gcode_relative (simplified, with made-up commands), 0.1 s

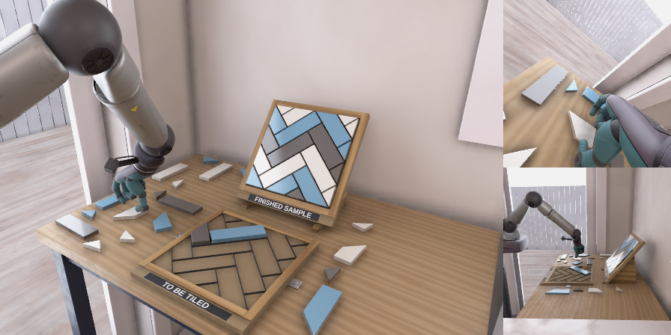R 542 -3 21, 0 0 -100, 24 97 0, 30, tips 16 16 107, 16 78 108, 6 43 74, -10 40 66, -21 39 60. Base. Camera -106 -632 501, 84 38 -40, 41 -91 0

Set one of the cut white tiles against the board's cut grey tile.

G91 G1 X0.3 Y-0.2 Z-4.2 A0.0 B0.0 C0.0 S30.2
